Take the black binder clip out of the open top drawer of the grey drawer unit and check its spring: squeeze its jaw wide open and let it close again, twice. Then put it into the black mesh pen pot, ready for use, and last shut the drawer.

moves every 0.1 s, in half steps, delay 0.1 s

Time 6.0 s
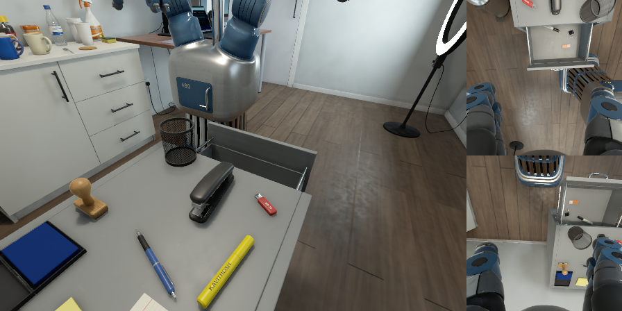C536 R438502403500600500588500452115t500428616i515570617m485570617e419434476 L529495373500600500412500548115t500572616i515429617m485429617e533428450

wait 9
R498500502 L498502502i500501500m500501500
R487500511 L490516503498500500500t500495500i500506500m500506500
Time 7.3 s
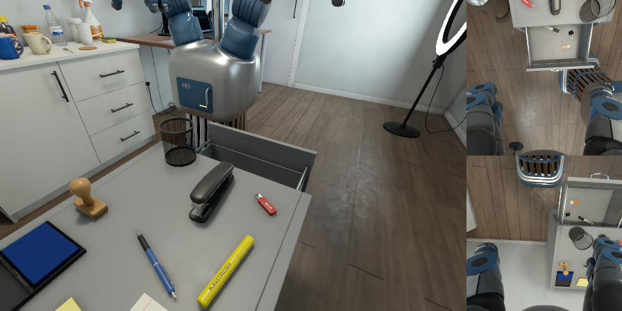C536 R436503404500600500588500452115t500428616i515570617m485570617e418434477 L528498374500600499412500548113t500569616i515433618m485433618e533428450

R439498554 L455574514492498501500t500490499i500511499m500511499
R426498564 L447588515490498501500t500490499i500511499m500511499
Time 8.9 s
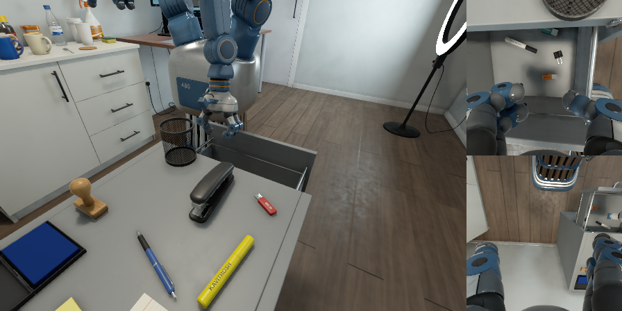C536 R408502428500600500588500452115t500428616i515570617m485570617e407427503 L487583386499597474410510543042t500533608i515468609m485468609e481453420

L496614502e435620472
L498614500e455620474
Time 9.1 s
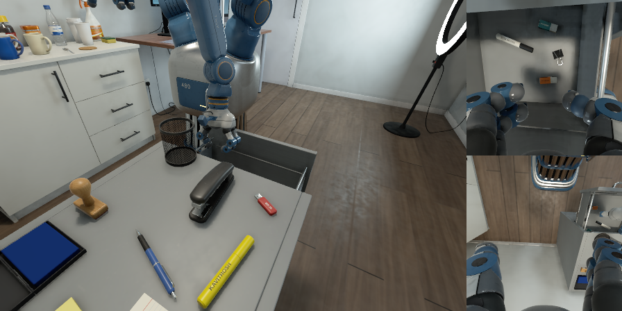C536 R408502428500600500588500452115t500428616i515570617m485570617e407427503 L486596386499596473410511543042t500533608i515468609m485469609e472466416

L500612498e472616479
L497602494e483606486
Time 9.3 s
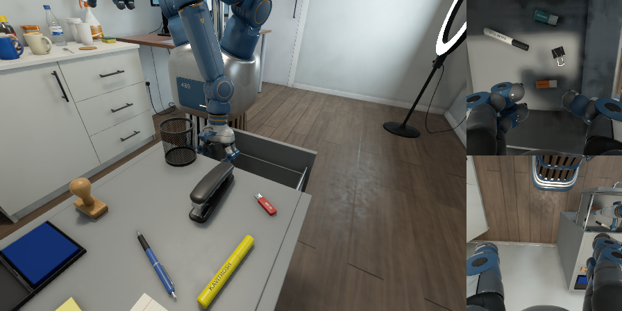C536 R408502428500600500588500452115t500428616i515570617m485570617e407426503 L486608386499596473410510543042t500533608i515468609m485469609e467479413

L489586489e487588493
L476560476
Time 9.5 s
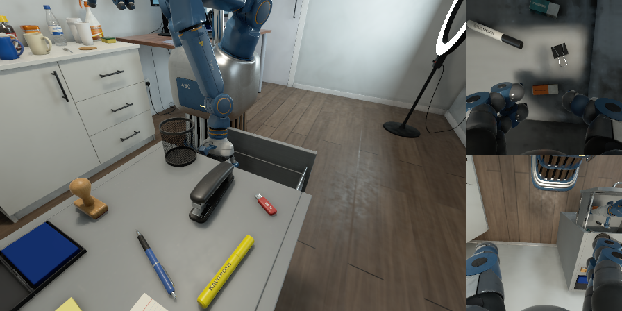C536 R408502428500600500588500452115t500428616i515570617m485570617e407427503 L485619385499596473410511543042t500533608i515468609m485469609e465491411

L469538467
L468520465
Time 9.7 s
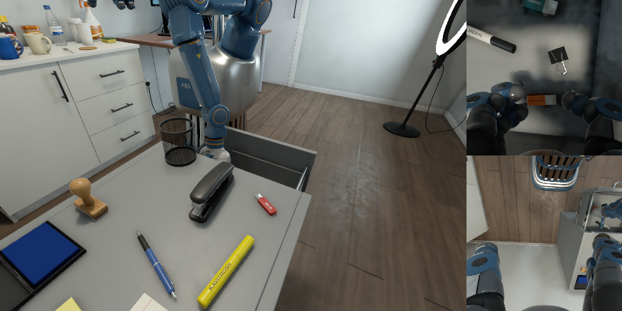C536 R408502428500600500588500452115t500428616i515570617m485570617e407426503 L482625382499596473410511543042t500533608i515468609m485469609e465498411

L473510471
L484504483
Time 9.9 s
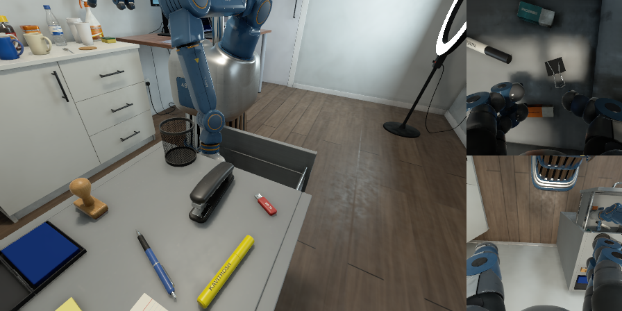C536 R408502428500600500588500452115t500428616i515570617m485570617e407426503 L479627378499596473410511543042t500533608i515468609m485469609e466500410

hold
hold
